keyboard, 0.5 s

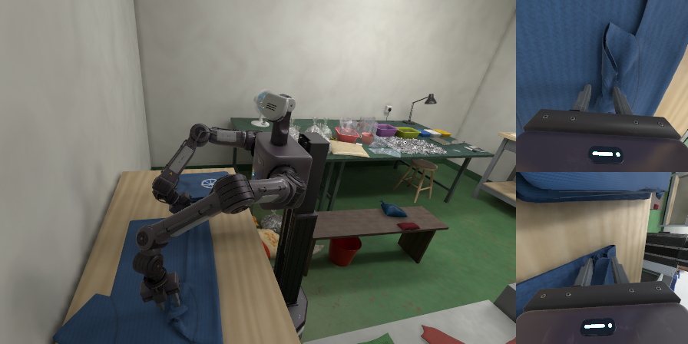R -239 822 1068, 69 70 18, 68 -71 18, 34. L -219 823 569, 22 97 6, 94 -23 25, 40. Base. Camera 852, 4 46 89, 100 -9 0

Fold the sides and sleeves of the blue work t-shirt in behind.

R> a1 r1 L> a1
